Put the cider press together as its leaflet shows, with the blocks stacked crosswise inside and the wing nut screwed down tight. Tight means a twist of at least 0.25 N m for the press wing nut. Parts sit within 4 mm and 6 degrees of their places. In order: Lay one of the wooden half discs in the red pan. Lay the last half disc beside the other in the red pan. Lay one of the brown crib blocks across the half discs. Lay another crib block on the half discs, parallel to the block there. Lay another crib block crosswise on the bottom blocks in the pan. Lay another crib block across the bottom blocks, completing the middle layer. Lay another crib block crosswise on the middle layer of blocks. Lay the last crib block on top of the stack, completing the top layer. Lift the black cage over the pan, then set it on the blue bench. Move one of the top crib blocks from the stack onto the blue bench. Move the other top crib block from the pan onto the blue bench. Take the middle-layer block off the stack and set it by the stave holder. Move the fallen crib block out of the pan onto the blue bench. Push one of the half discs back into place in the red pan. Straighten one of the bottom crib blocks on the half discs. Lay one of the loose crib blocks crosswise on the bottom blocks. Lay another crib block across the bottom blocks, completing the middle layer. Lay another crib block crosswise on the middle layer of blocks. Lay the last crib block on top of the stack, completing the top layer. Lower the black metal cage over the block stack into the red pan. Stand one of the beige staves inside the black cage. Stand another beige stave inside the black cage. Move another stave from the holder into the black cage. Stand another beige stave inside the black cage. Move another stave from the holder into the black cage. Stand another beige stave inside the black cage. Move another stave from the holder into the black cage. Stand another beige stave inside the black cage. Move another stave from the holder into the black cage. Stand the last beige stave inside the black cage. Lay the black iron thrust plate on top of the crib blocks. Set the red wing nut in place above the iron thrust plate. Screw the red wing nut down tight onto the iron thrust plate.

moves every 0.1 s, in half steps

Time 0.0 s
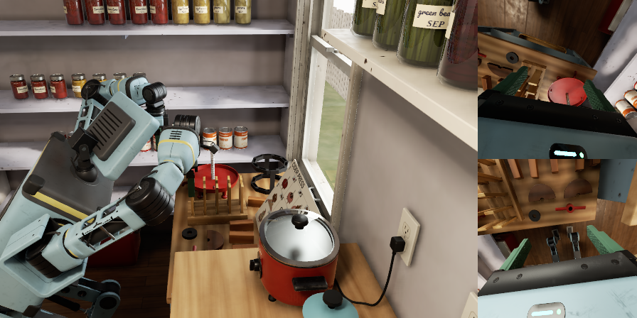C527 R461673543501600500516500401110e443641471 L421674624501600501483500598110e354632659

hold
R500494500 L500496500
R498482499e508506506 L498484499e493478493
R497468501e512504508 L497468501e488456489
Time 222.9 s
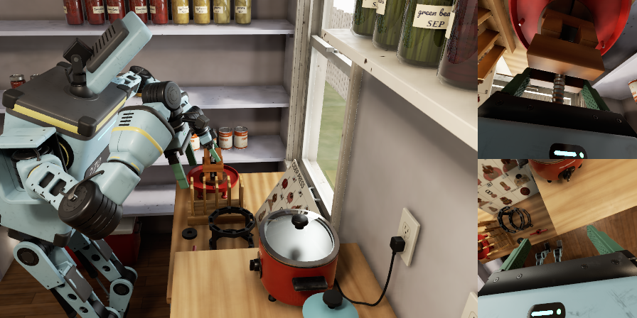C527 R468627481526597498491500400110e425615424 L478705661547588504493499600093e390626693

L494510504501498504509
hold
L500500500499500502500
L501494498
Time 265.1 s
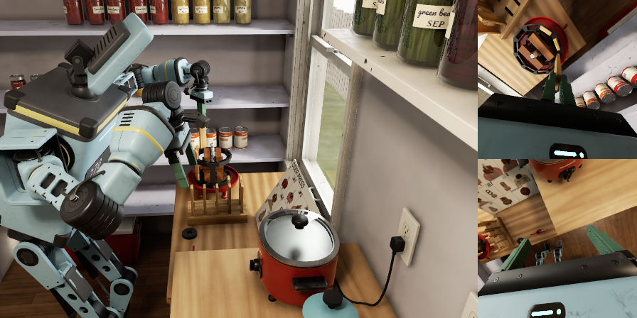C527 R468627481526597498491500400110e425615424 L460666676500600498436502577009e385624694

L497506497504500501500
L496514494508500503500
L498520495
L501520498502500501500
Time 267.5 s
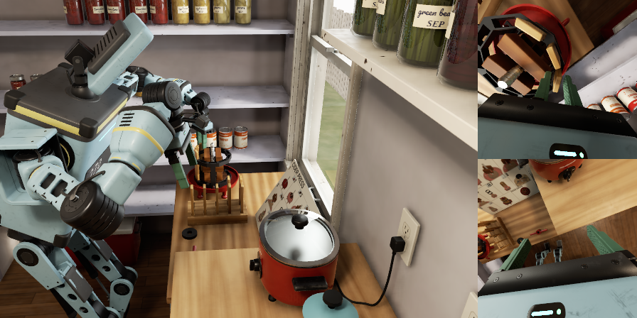C527 R469627481526597498491500400110e425615424 L459699674499600502436498577025e387626693

L500448477500492500500
L497460442500480500500
L496484409498470499500
L496498397497466501500
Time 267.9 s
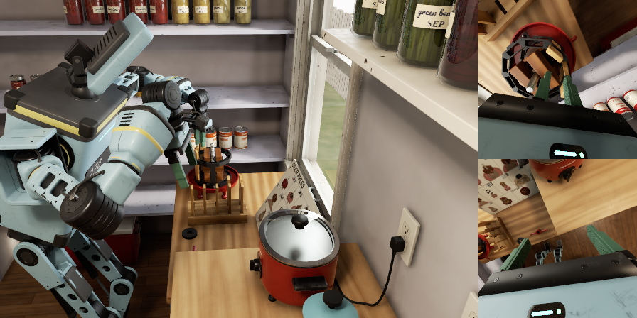C527 R468627481526597498491500400110e425615424 L458692663500600502426499567025e388625693

L496500395499466502503
L494502394499464502500
L494500394499464502500
L494500394500464500500
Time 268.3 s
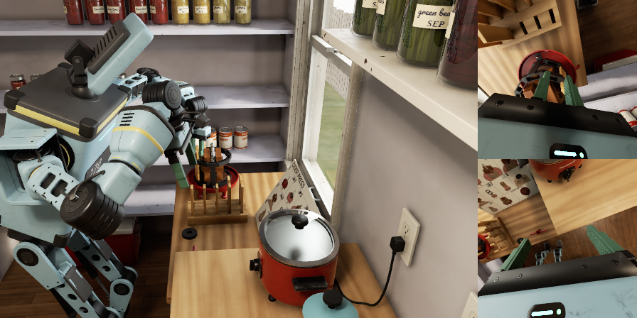C527 R468627481526597498491500400110e425615424 L457692638499600501410499543028e400627691

L494502394500464500504e573502479
L496506395498464499500
L496510397498462499503
L493520398499462502500
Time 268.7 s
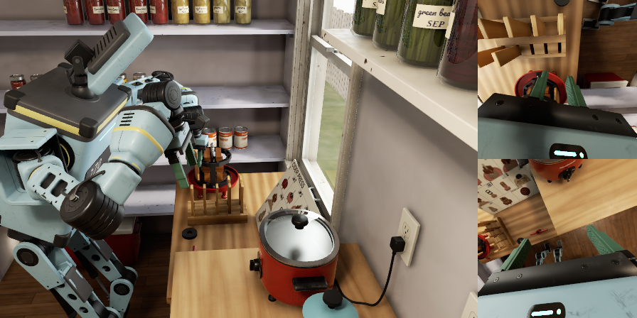C527 R468627481526597498491500400110e425615424 L455694615500600500401500517035e417628684

L497526399500464500500
L497536406500466500500
L496544420500470500500e567528443
L497552453500482500500e538526463
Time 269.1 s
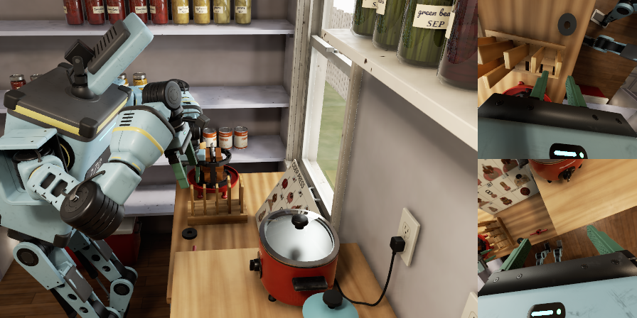C527 R469627481526597498491500400110e425615424 L454702596500600500400500494035e434634672

L500554483e515524482
L499542497
L499522502
hold
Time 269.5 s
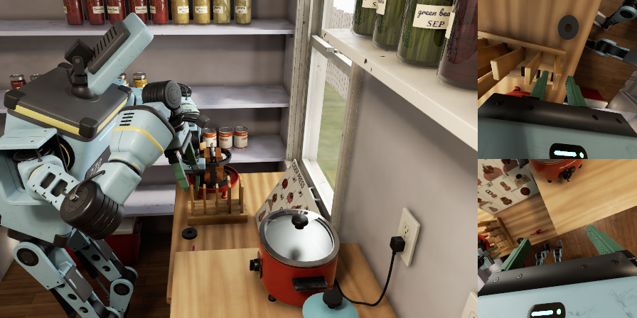C527 R468627481526597498491500400110e425615424 L454710595500600500400500493035e436638669

L500504500
hold
hold
hold
L503494499501498498500
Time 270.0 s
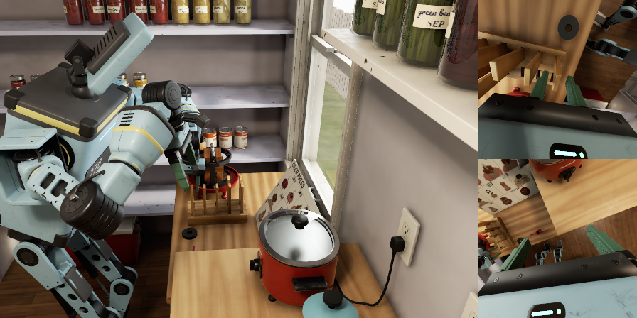C527 R468627481526597498491500400110e425615424 L454710595500600500400500493035e436638669

L504492499501498498465
L503494499
hold
hold
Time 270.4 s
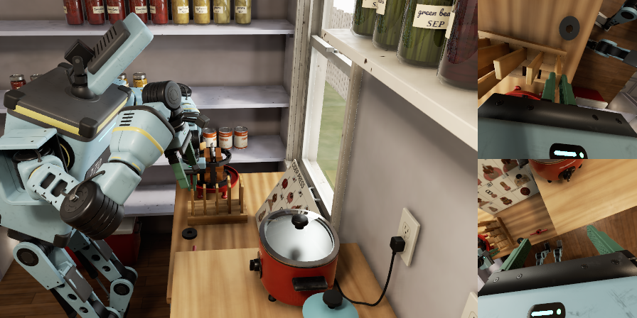C527 R468627481526597498491500400110e425615424 L455709595501600500400501492009e437638669

hold
hold
L500496500
L500470500
L500440500
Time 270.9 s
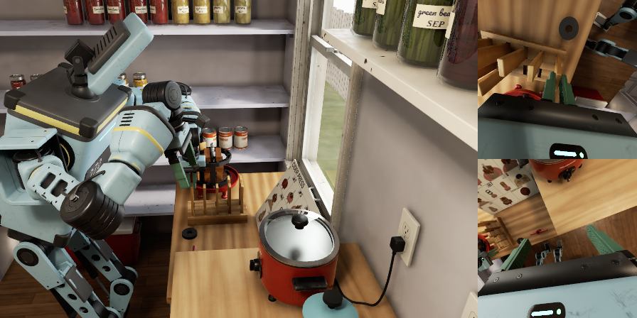C527 R469627481526597498491500400110e425615424 L455705595501600500400501493009e436637669

L501426503
L500428506499498502500
L502432518499492502500
L504438531500482500500
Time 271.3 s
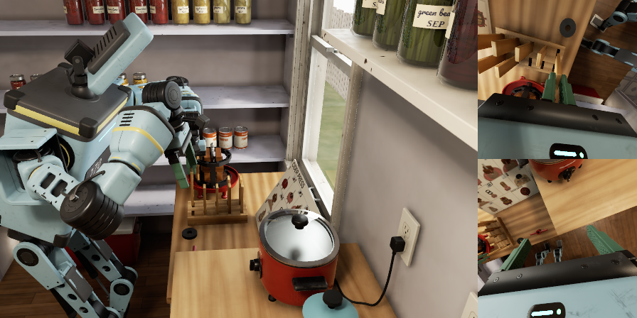C527 R469627481526597498491500400110e425615424 L455689598500600500401500488009e435630672

L505448546500472500500
L506456557499468502500e453474537
Re496494499 L505458563499466502500e446476540
L507460566500464500500e443482537
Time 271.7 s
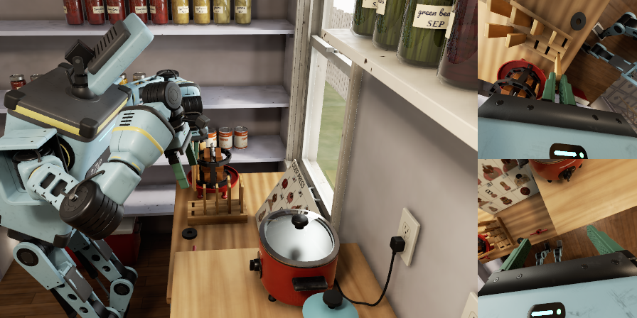C527 R469627481526597498491500400110e425615424 L456680610500600499407500464009e425625680

L508460568500464500500
L508462568500464500500
L507460566500464500500
L507460566499464502500
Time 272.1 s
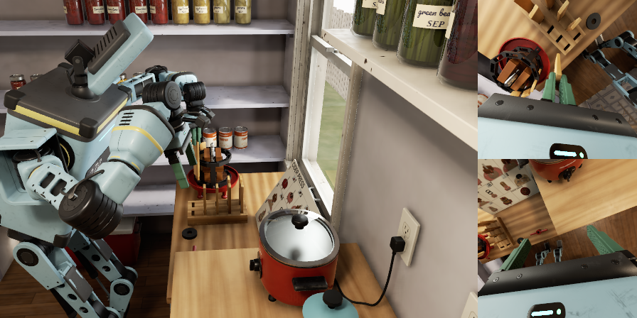C527 R468627481526597498491500400110e425615424 L458671625500600499420500440009e413623687

L507460566499464502500
L509462567500464500500
L509462567500464500500
L507466564500466500500
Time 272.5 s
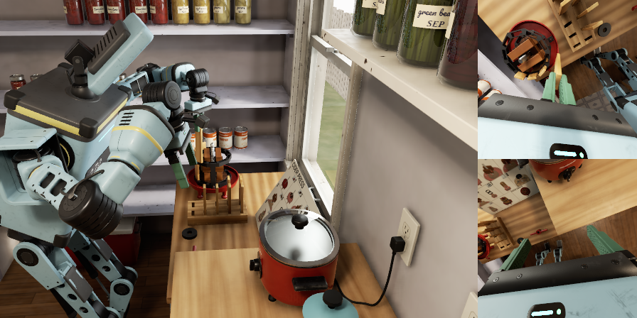C527 R468627481526597498491500400110e425615424 L460663640500600498439499421009e403622690

L506490549500476500500
L506514532500486500500
L505520517
L503512510500498500500
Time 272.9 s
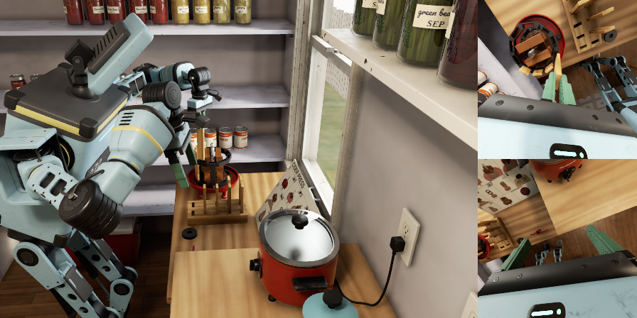C527 R469627481526597498491500400110e425615424 L461665646500600498446498416009e399622691

L502506505500498500500
hold
hold
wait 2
L503504499502500501500
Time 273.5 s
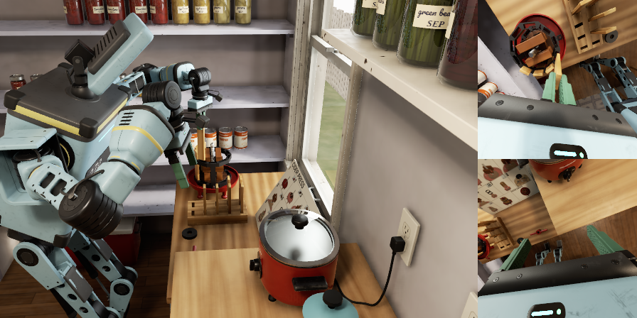C527 R468627481526597498491500400110e425615424 L462665646500600498447499415009e399623691

L504508499504500499500
L505510498506500500500
L505510498
L503516499502500501500
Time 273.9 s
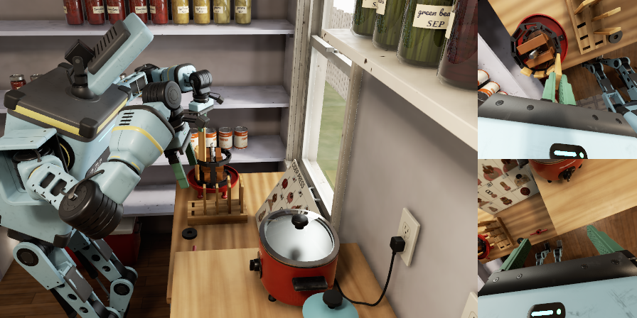C527 R469627481526597498491500400110e425615424 L463667646500600502447501415009e401623691

L502518501
L500512500
hold
L500500500
hold
